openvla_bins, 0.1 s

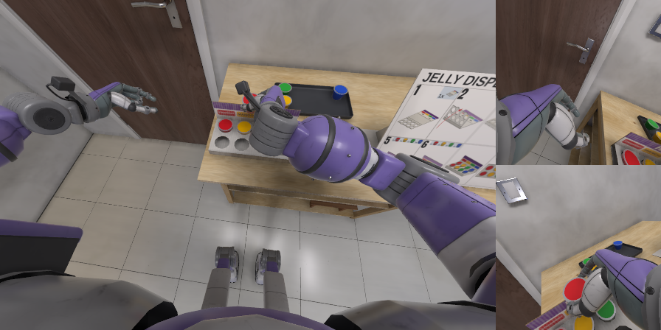R 13 -183 471, -52 -25 82, 74 -61 28, 30, tips 15 16 124, 15 76 125, 7 45 63, -10 43 56. L -283 -180 487, 76 6 65, 34 81 -48, 22, tips 15 -21 124, 15 -73 125, 7 -43 74, -10 -41 66. Base. Head 3 65. Camera 505, 0 -43 -90

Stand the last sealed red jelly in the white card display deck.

114 140 132 128 128 128 40 128 128 128 128 128 128 128 128 128 128 128 128 128 128 128 128 128 128 60 128 128 128 128 128 128 128 128 128 128 128 128 128 128 128 128 128
